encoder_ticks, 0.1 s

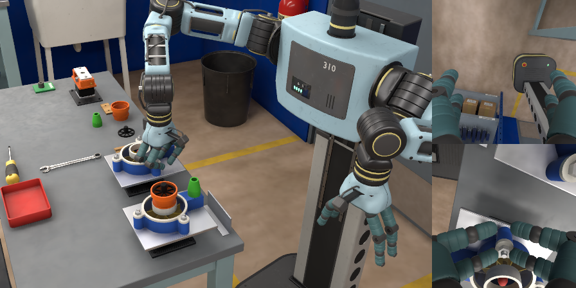R joints 107 48 -115 108 97 -74 47, 456 -190 940, 0 0 -100, 98 18 0, 13, tips 19 -15 110, 19 14 109, -19 14 109, -19 -15 109. L joints 128 83 -115 124 -79 98 -50, 372 334 1045, 0 0 -100, 0 -100 0, 112, tips 19 66 131, 19 -66 131, -19 -66 131, -19 66 131. Torso joints 704. Base. Camera 1029 686 1682, -55 -64 -54, -77 64 3
3262,2589,735,3275,3150,1203,2579,13,19,-15,110,19,14,109,-19,14,109,-19,-15,109,3508,2997,734,3456,1144,3165,1482,112,19,66,131,19,-66,131,-19,-66,131,-19,66,131,704,0,0,2048

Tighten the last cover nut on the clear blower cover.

3259,2615,741,3305,3138,1194,2195,13,19,-15,109,19,14,109,-19,15,109,-19,-14,109,3508,2997,734,3456,1144,3165,1482,112,19,66,131,19,-66,131,-19,-66,131,-19,66,131,705,0,0,2048
